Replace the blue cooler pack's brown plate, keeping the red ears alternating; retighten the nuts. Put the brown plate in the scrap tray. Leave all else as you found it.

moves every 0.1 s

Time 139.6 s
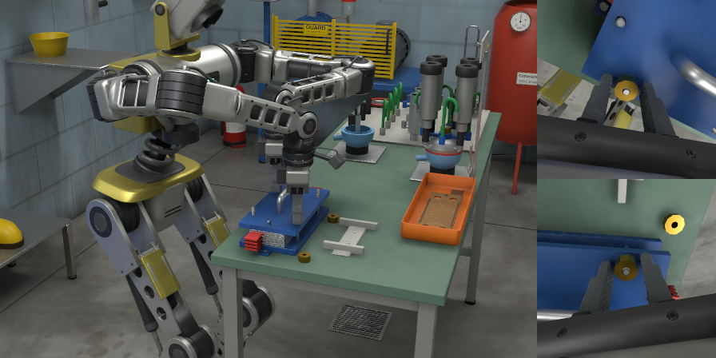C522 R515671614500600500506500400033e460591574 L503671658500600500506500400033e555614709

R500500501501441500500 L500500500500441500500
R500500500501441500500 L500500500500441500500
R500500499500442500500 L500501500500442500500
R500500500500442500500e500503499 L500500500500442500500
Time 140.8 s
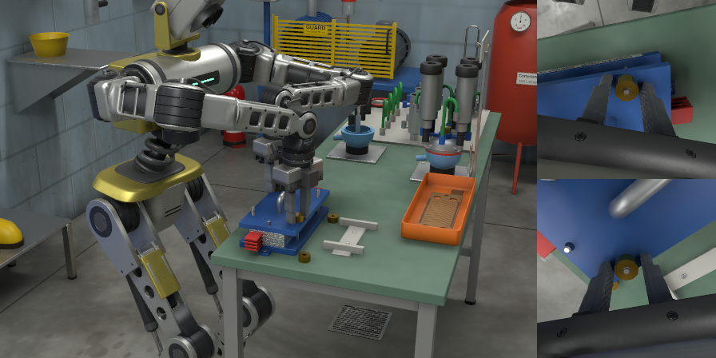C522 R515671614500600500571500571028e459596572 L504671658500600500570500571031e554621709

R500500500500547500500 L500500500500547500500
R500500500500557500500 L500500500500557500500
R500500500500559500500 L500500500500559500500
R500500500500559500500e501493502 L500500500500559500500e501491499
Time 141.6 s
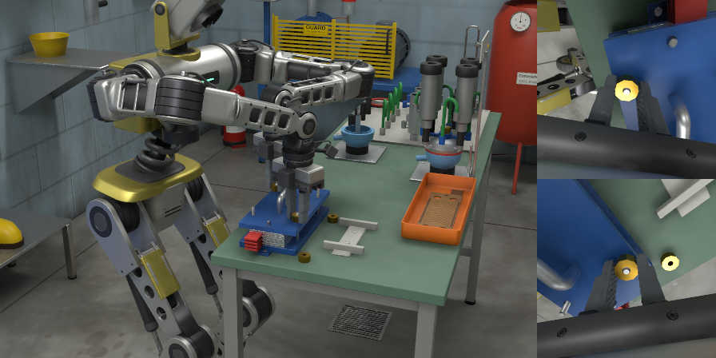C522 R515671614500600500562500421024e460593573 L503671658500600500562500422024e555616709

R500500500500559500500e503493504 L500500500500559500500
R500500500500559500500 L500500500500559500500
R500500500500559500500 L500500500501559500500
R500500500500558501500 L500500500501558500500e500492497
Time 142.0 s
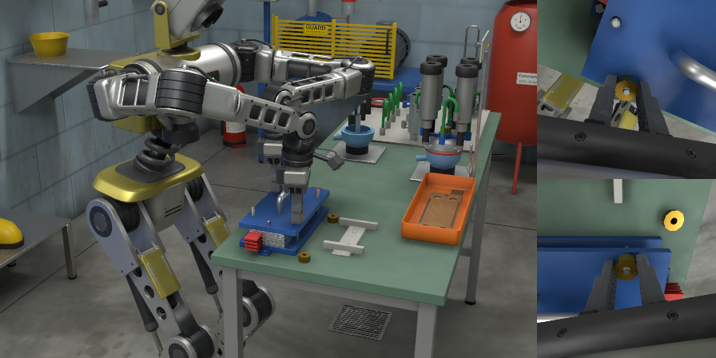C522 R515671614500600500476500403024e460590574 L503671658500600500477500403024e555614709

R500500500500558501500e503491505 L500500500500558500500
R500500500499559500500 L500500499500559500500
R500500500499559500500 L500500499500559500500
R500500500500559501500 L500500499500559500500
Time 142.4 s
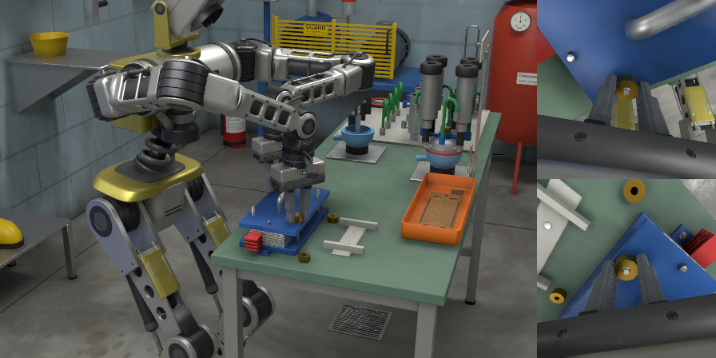C522 R515671614500600500409500458024e461586576 L503671658500600500410500457024e555611708

R500500500500559501500 L500500499500559500500
R500500500500558501500e503489507 L500500499500559500500
R500500500500554501500 L500500499500554500500
R500500500500534501500 L500500499500534500500
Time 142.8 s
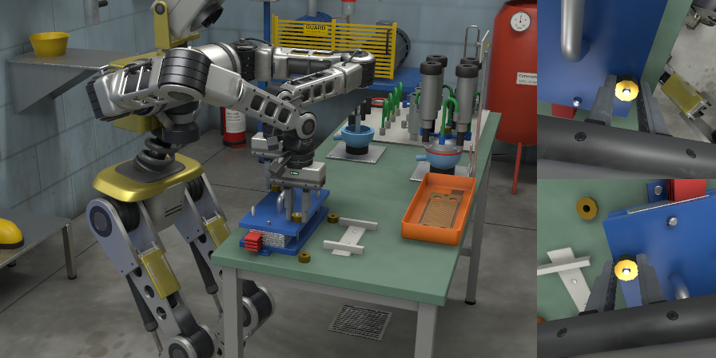C522 R515671614500600500409500542024e462582579 L503671658500600500409500541024e555609708

R500500500500512501500
hold
hold
R500500500500475500510 L500500499500475500510
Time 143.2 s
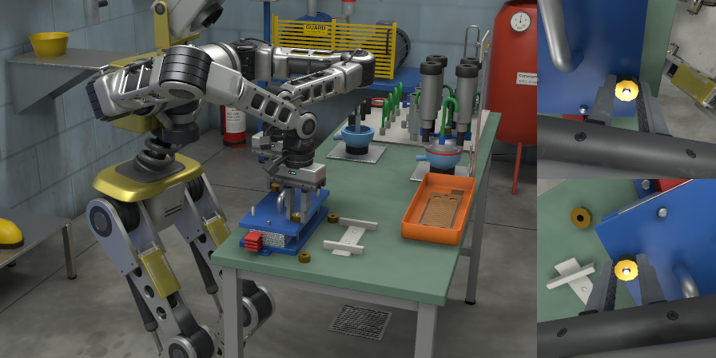C522 R515671614500600500414500551024e462581579 L503671658500600500414500551024e555609708

R500500500500450500509 L500500499500450500509e500503500
R500500500500442500500 L500500500500441500500
R500500500500441500500 L500500501500441500500
R499500500500441501500 L500500500500442500500
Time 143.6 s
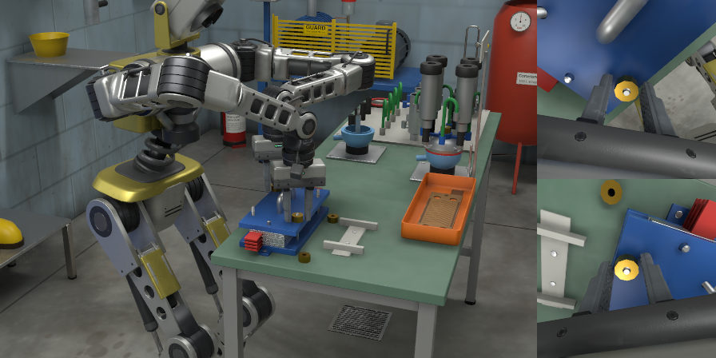C522 R515671614500600500404500472033e461586576 L504671658500600500404500471033e555611708

R500500499500442500500 L500500500500442500500e500504501
R500500500500442500500 L500500500500441500500
R500500500500441500500e499505498 L500500500500441499500
R500500500501441500500 L500500500500441499500
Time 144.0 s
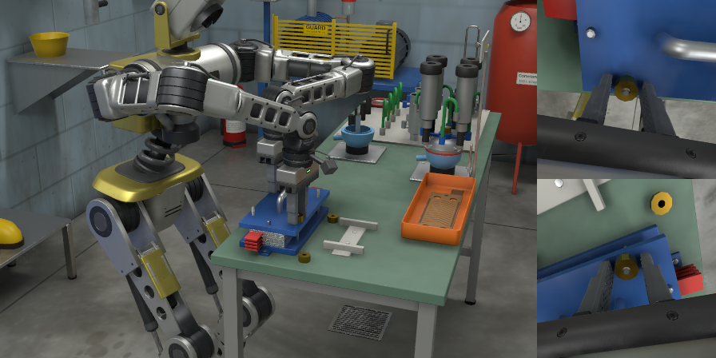C522 R515671614500600500462500407033e461589575 L504671658500600500463500407033e555613709

R500500500501441500500 L500500500500441500500e500503501
R500500500500441500500 L500500500500442500500
R500500500500442500500 L500501500500442500500
R500501500500442500500 L500501500500441500500
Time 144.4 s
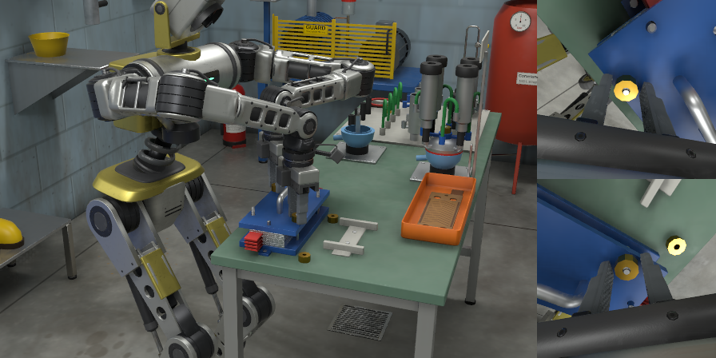C522 R515671614500600500549500413033e460592573 L503671658500600500549500413033e555615709

R500500500500441500500 L500500500500441500500
R500500500501441500500e499503499 L500500500500441500500
R500500500501442500500 L500500500500442500500e500504501
R500500500500442500500 L500500500500442500500
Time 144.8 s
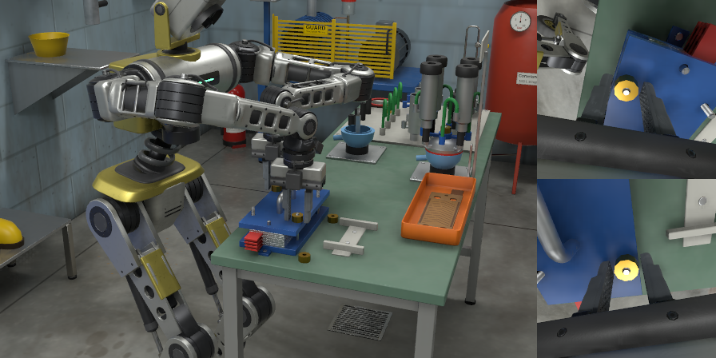C522 R515671614500600500599500483033e460594573 L504671658500600500599500484033e554618709

R500500500500441500500 L500500500500441500500
R500500500500441500500 L500500500500441500500
R500500500500446500500 L500500500500446500500
R500500500500466500500 L500500500500466500500
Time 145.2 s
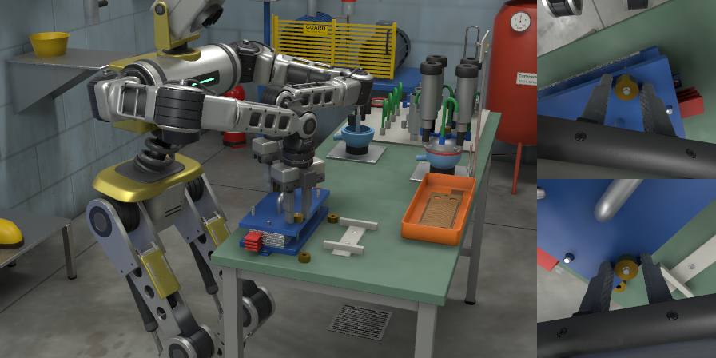C522 R515671614500600500582500557033e459597572 L504671658500600500581500558033e554621710

R500500500500492500467 L500500500500492500467
R500500500500523500500e501495501 L499500500500523500500e501494498
R500500500500548500500 L499500500500548500500
R500500500500557500500 L500500500500558500500
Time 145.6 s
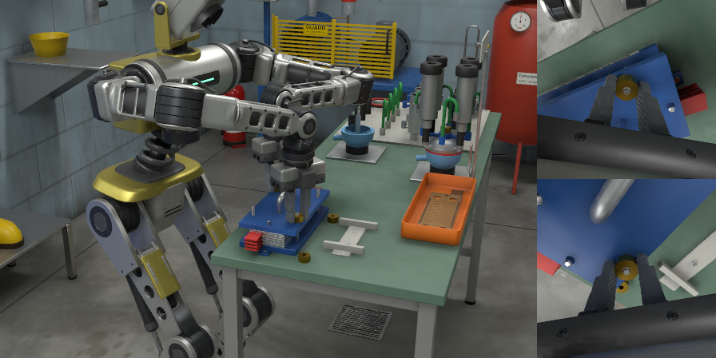C522 R515671614500600500591500542024e460596572 L504671658500600500590500543024e554620709

R500500500500558500500 L500500500500559500500
R500500500500559500500e501494502 L500500501500558500500
R500500500500559500500 L500500501500558500500
R500500500500559500500 L500500500500559500500
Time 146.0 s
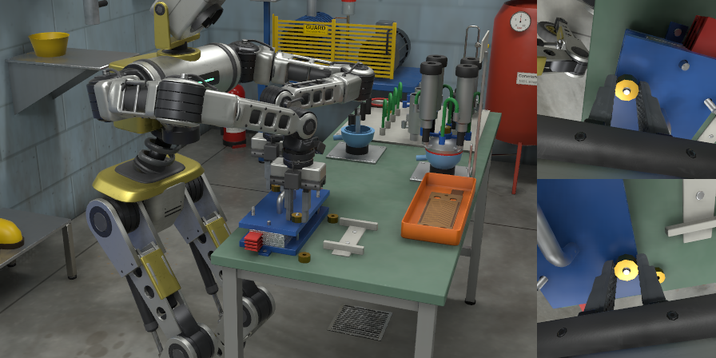C522 R515671614500600500590500456024e460594573 L503671658500600500590500457024e554618709

R500500500500559500500 L500500500500559500500e501491499
R500500500500559500500 L501500500500559500500
R500500500500558500500e503493504 L501500500500559500500
R500500500500558501500 L501500500500558500500
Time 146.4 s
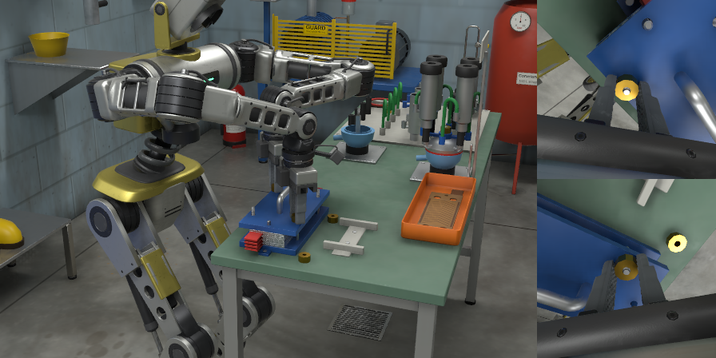C522 R515671614500600500521500402024e460591574 L503671658500600500522500402024e555614709

R500500500500559501500 L501500500500558499500
R500500500499559500500 L501500500500559499500
R500500500499559500500e502492504 L501500499500559500500
R500500500500559500500 L501500499500558500500
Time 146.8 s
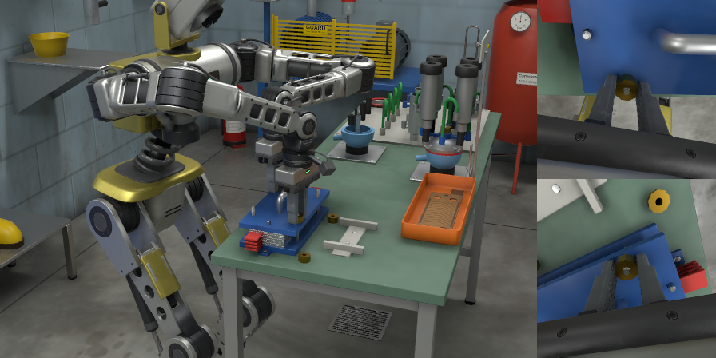C522 R515671614500600500446500416024e461589575 L503671658500600500446500416024e555612709

R500500500500558501500e503490506 L501500499500558500500
R500500500500558501500 L501500499500559500500
R500500500500559501500 L500500499499559500500e500492499
R500500500500559501500 L500500499499559500500
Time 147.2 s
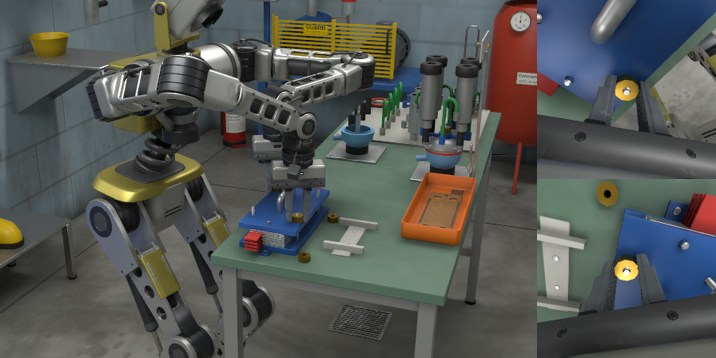C522 R515671614500600500400500501024e461584577 L503671658500600500400500500024e555610708

R500500500500555501500 L500500499500555500500
R500500500500534501500 L500500499500534500500
hold
hold
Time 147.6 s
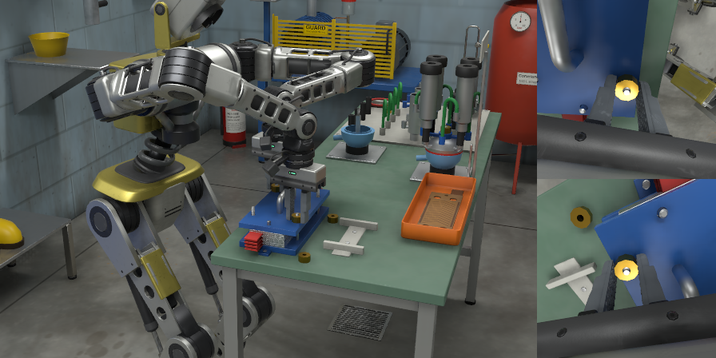C522 R515671614500600500414500551024e462582579 L504671658500600500414500550024e555608708

R500500500500500500500
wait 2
R500500500500475500510 L500500499500475500510
R500500500500450500508 L500500499500450500509
R500500499500442500500 L499500499500442500500
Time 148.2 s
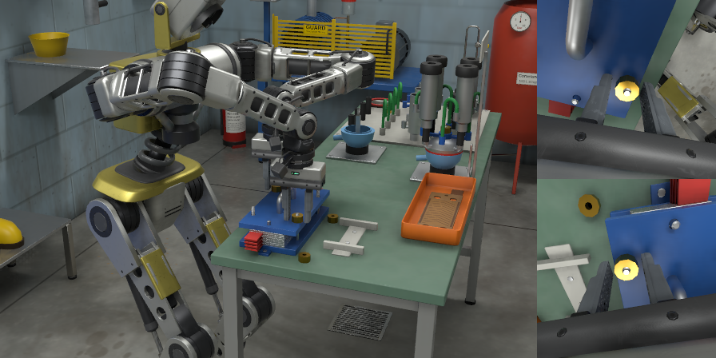C522 R515671614500600500401500516034e461584577 L504671658500600500401500516033e555610708

R500500500500442500500 L500500500500442500500
R500500500500442500500 L500500500499442500500e499502500
R500501500500441500500e500506498 L500501501500441500500
R500500500500441500500 L500500501500441500500
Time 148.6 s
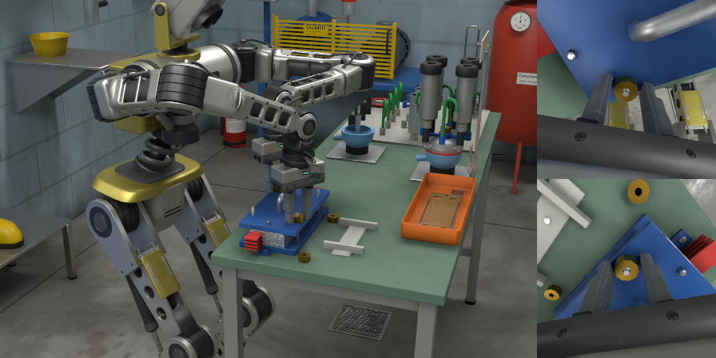C522 R515671614500600500426500433032e461588575 L503671658500600500426500433033e555611708

R500500500500441500500 L500500500500441500500
R500501500500441500500 L500500500500441500500
R500500500500442500500 L500500500500441500500
R500500500500442500500e499504498 L500500500500442500500
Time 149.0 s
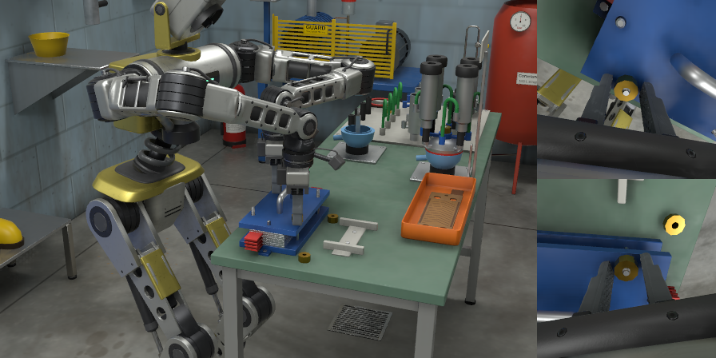C522 R515671614500600500506500400032e460591574 L503671658500600500507500400033e555614709

R500500500501441500500 L500500500500442500500
R500500500501441500500 L500500500500441500500
R500500500500442500500 L500500500500441500500
R500500500500442500500 L500500500500442500500e499505500
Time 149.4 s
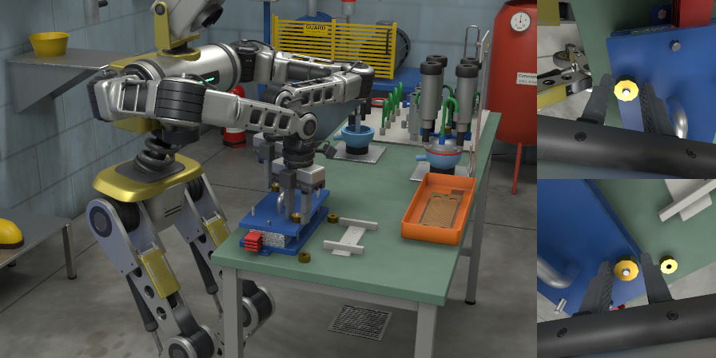C522 R515671614500600500582500442032e460594573 L503671658500600500582500443033e554617709

R500500500500441500500 L500500500500442500500
R500500500500441500500e499502499 L500500500500441500500
R500500500500441500500 L500500500500441500500
R500500500500442500500 L500500500500442500500e499504500
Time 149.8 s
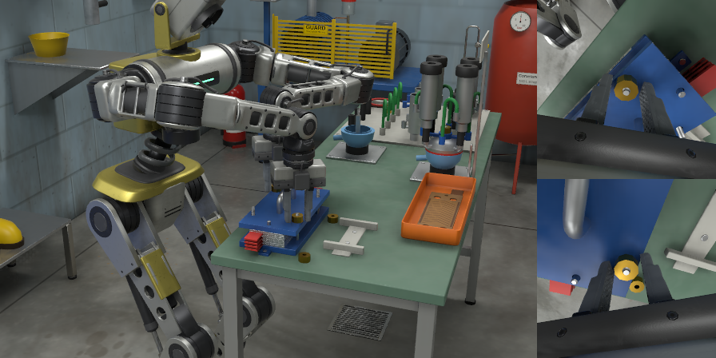C522 R515671614500600500596500528032e460596572 L504671658500600500596500529033e554620709

R500500500501446500500 L500500500500446500500
R500500500500466500500 L500501500500466500500
R500501500500492500467 L500500500500492500467
R500500500500523500500 L500500500500523500500
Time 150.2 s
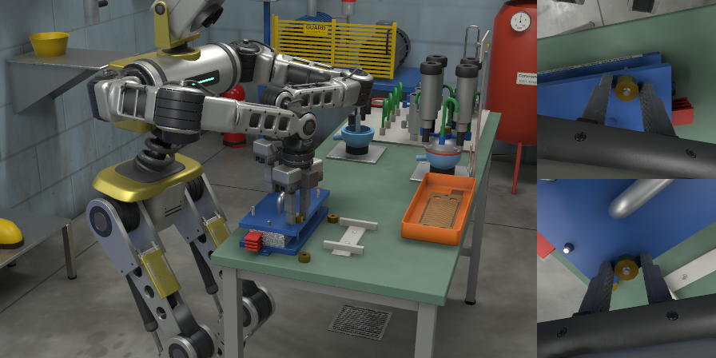C522 R515671614500600500570500571027e459597572 L504671658500600500570500572031e554621709

R500500500500548500500 L500500500500548500500
R500500500500557500500e501493502 L500500500500557500500
R500500500500558500500 L500500500500558500500
R500500500500559500500 L500500500500559500500
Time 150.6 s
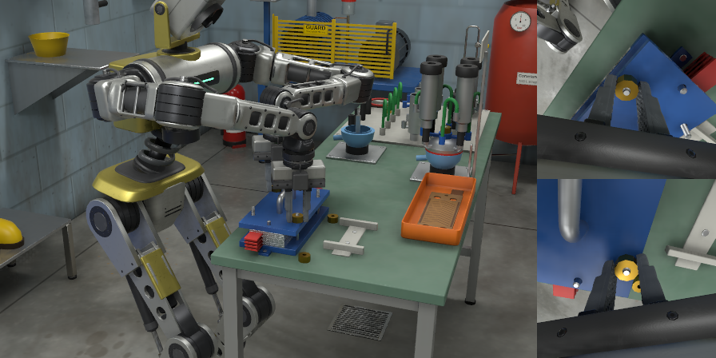C522 R515671614500600500599500511024e460595572 L503671658500600500599500511024e554619709

R500500500500559501500 L500500500500559500500
R500500500500559501500 L500500500500559500500e501491499
R500500500500559500500e502493503 L500500500500559500500
R500500500500559500500 L500500500500558500500
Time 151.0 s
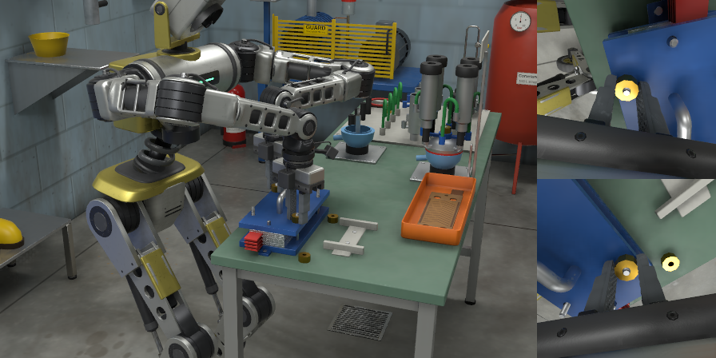C522 R515671614500600500561500421024e460593573 L503671658500600500562500421024e555616709

R500500500500558500500 L500500500500558500500
R500500500500558501500 L501500500500559500500
R500500500500559501500e502492504 L501500500500559500500
R500500500499559500500 L501500500500559500500
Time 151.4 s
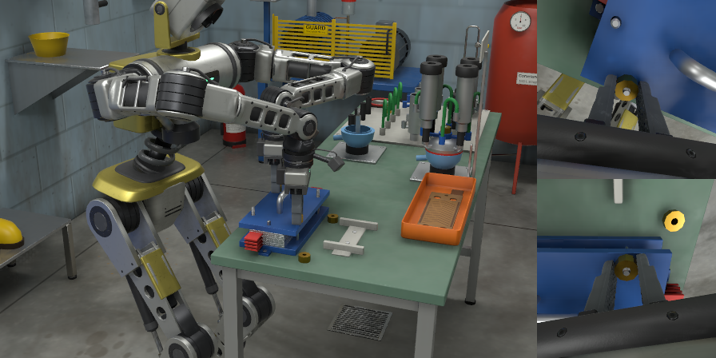C522 R515671614500600500477500403024e460590574 L503671658500600500477500403024e555613709

R500500500499559500500 L501500500500559499500
R500500500500559500500 L500500500500558499500e500491497
R500500500500558500500 L500500499500558500500
R500500500500558501500 L500500499500559500500
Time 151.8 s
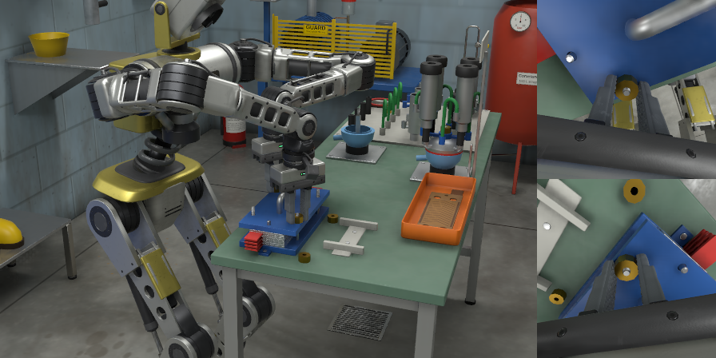C522 R515671614500600500410500457024e461587576 L503671658500600500410500457024e555610708

R500500500500559501500e503490506 L500500499500559500500
R500500500500559501500 L500500499500559500500
R500500500500555501500 L500500499500555500500
R500500500500534501500 L500500499500534500500
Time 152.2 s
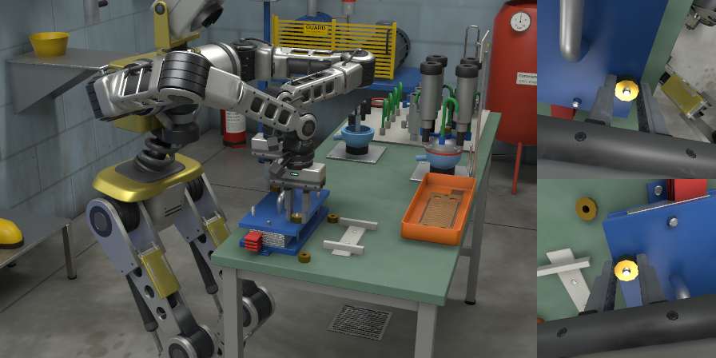C522 R515671614500600500409500542024e462583578 L503671658500600500409500542024e555609708

hold
R500500500500502500500 L500500499500502500500
hold
hold
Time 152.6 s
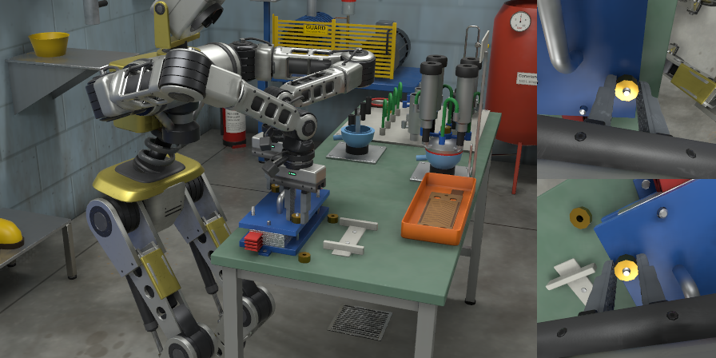C522 R515672614500600500414500552024e462583578 L504671658500600500414500551024e555609708

R500500500500477500510 L500500499500476500510
R500500500500454500509 L500500499500454500509
R500500499500447500500 L500500500500446500500
R500500500500446500500 L500500501500446500500e500502501
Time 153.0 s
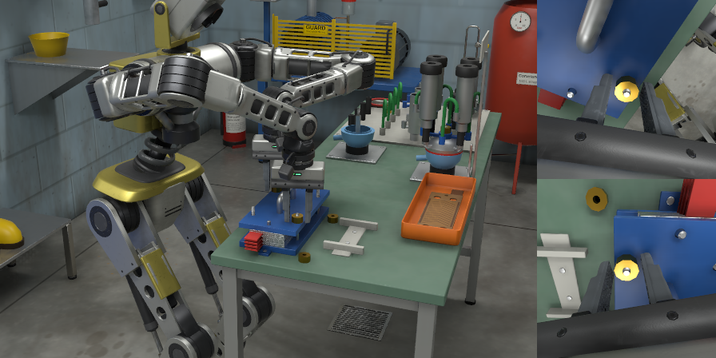C522 R515671614500600500400500499033e461586577 L504671658500600500400500498033e555610708

R500500500500446500500 L500500501500447500500
R500500500500447500500 L500500500500447500500
R500500500500447500500e499504498 L500500500500446500500
R500500500500446500500 L500500500500446500500
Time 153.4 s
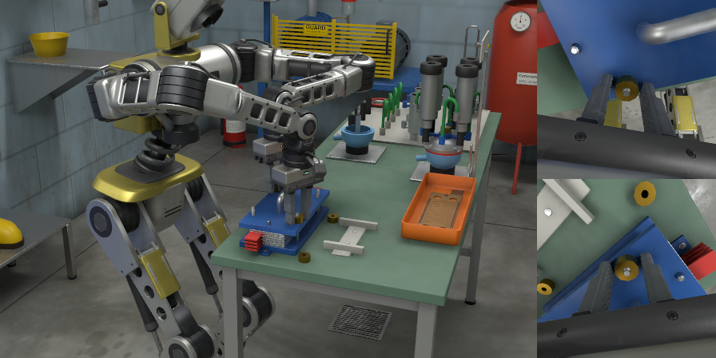C522 R515671614500600500432500426033e461589575 L504671658500600500433500426033e555612709

R500500500500446500500 L500500500500446500500
R500500500501447500500 L500500500500446500500
R500500500500446500500 L500500500500447500500
R500500500500446500500e500503499 L500500500500447500500e499502499
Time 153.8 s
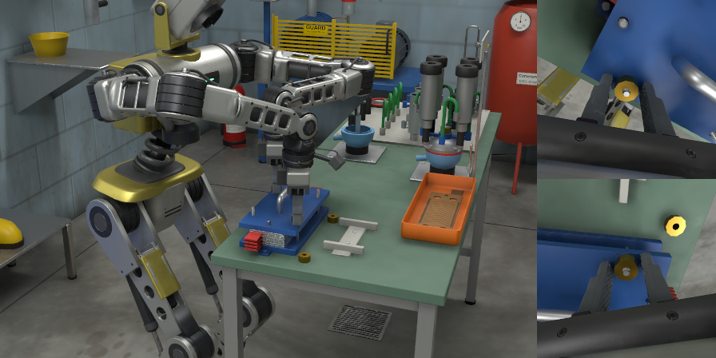C522 R515671614500600500508500400033e460592574 L504671658500600500509500400033e555615709

R500500500500447500500 L500500500500446500500
R500500500500447500500 L499500500500446500500
R500501500501446500500 L499501500500447500500
R500500500501446500500 L500500500500447500500
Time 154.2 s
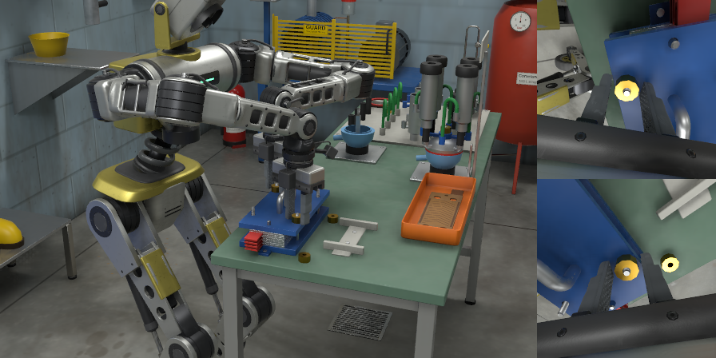C522 R515671614500600500579500438033e460594573 L503671658500600500579500438033e555617709

R500500500500447500500e499501499 L501500500500446500500
R500500500500447500500 L500500499500446500500
R500500500500446500500 L500500500500446500500e499503499
R500500500500446500500 L500500500500447500500
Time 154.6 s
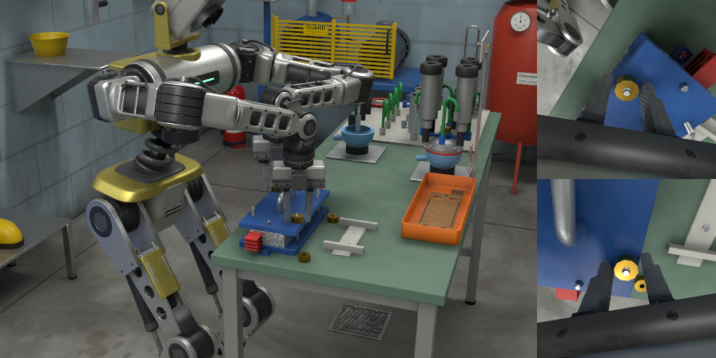C522 R515671614500600500599500515033e460595572 L503671658501600500599500516033e554619709

R500500500500446500500 L500500500500447500500
R500500500500450500500 L500500500500451500500
R500500500500469500500 L500500500500470500500
R500500500500493500467 L500500500500493500467
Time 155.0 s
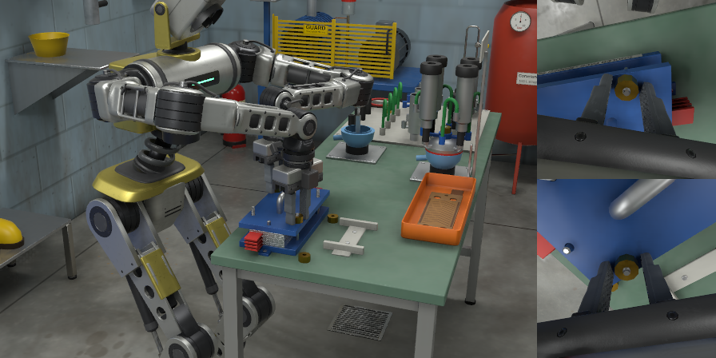C522 R515671614500600500567500574033e459597572 L504671658500600500568499573033e554622709

R500500500500521500500 L500500500500520500500
R500500500500538500500e502496502 L500500500500537501500
R500500500500528500500 L500500500500528501500
R500500500500510500500 L500500500500510500500
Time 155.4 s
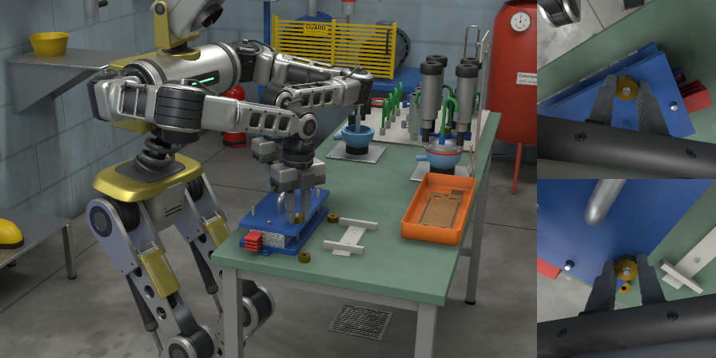C522 R515671614500600500589500545024e460596572 L504671658500600500589500545024e554620709

R500500500500502500500
hold
R500500500500503500500 L500500500500504500500
R500500500500522500500 L500500500500522500500
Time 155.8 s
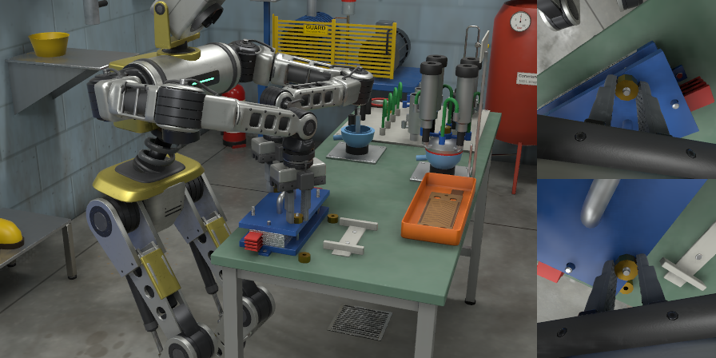C522 R515671614500600500591500541024e460596572 L504671658500600500591500541024e554620709

R500500500500541500500 L500501500500541500500
R500500500500549500500e501495502 L500501500500549500500
R500500500500551500500 L500501500500551500500e501490498
R500500500500552500500 L500501500500552500500
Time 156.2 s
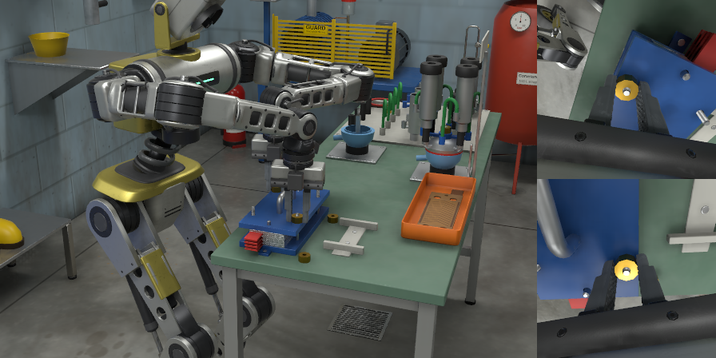C522 R515671614500600500599500483024e460595573 L503671658500600500599500483024e554618709

R500500500500552500500 L500500500500552500500
R500500500500552500500 L500500500500551500500
R500500500500552500500 L500500500500551500500
R500500500500551500500e502493503 L500501500500552500500
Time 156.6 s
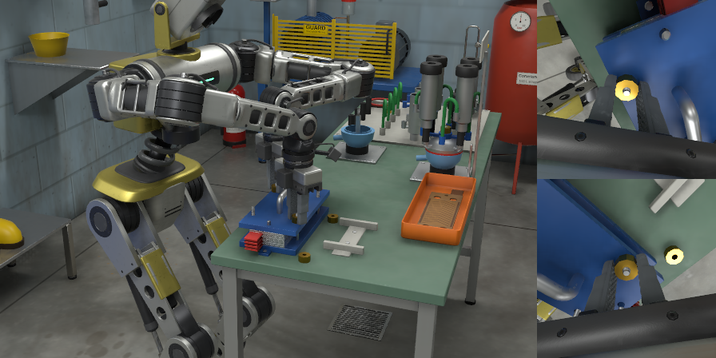C522 R515671614500600500548500412024e460593573 L503671658500600500549500413024e555615709

R500500500500551500500 L501501500500552500500
R500500500500552501500 L501501500500552500500
R500500500500552501500 L501501500500552500500
R500500500500552500500 L501501500500552500500
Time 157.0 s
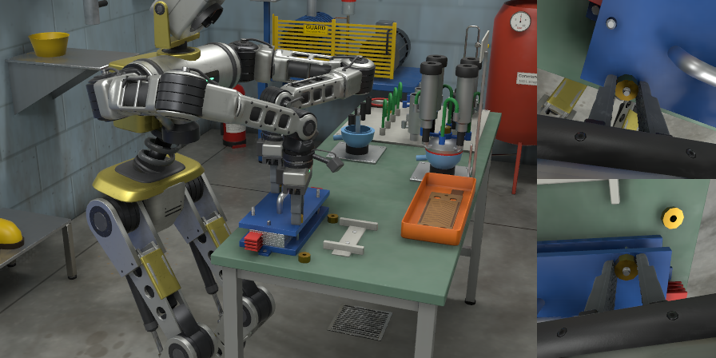C522 R515671614500600500472500404024e460591574 L503671658500600500473500404024e555613709

R500500500499551500500e502492504 L501500500500550500500
R500500500499545501500 L500500499500544500500
R500500500500538501500 L500501499500538500500
R500500500500535500500 L500501499500536500500
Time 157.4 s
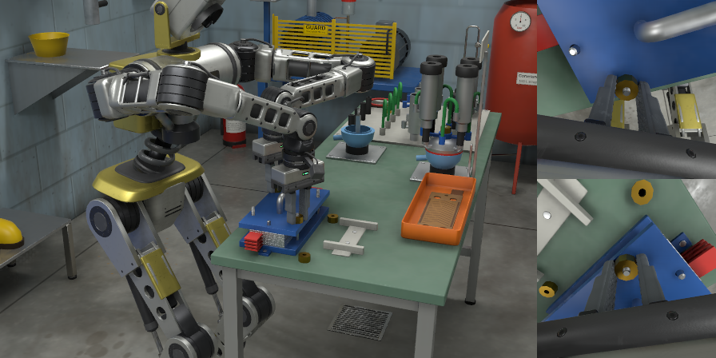C522 R515672614500600500422500437024e461588575 L503671658500600500423500436024e555612709

R500500500500535500500 L500501499500535500500e500494498
R500500500500535500500e502493504 L500500499500535500500
R500500500500535500500 L500500499500535500500
R500500500500535501500 L500500499499535500500
